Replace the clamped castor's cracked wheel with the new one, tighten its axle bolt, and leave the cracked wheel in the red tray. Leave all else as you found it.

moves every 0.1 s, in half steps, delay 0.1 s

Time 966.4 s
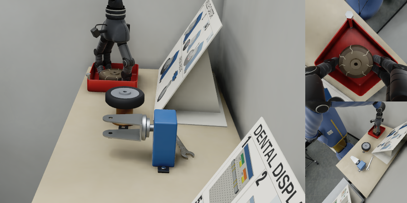C523 R477611575500600500437500578093t500440676i515555678m485555678e455484472

R500498500t500513500i500490500m500490500
Rt500504500i500497500m500497500
R497498500t500499500i500501500m500501500
Rt500498500i500502500m500502500
Rt500497500i500503500m500503500
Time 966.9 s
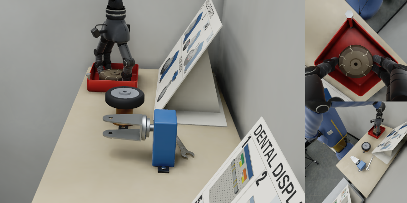C523 R477611575500600500437500578096t500438676i515556678m485557678e455484472

Rt500496500i500504500m500504500
Rt500495500i500507500m500507500
Rt500498500
hold
Rm500501500
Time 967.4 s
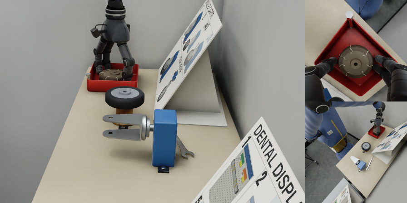C523 R477611575500600500437500578108t500434676i515564678m485564678e455484472

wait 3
R498486501t500496500i500504500m500504500e492492503
R499470498t500491500i500509500m500509500
R499448496
R500432490500504500500t500495500
